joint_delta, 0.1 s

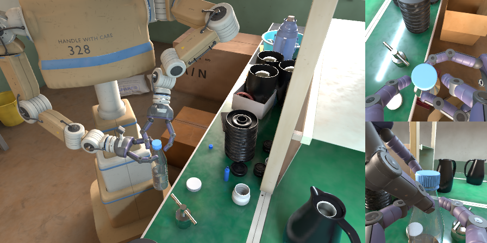R joints 7 3 -41 78 -17 8 94, 397 95 210, 55 84 -5, 84 -55 0, 33, tips 0 -24 145, 0 26 146. L joints 94 24 -126 124 -31 -48 -134, 396 100 233, 54 -34 -77, -54 -84 0, 46, tips 0 31 146, 0 -31 146. Torso joints 619. Camera 1020 -46 861, -72 28 -63, 38 93 -2

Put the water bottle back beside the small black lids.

R501499499491501508498484t500522491i500467487 L415566470510743413244501t500500500 T504
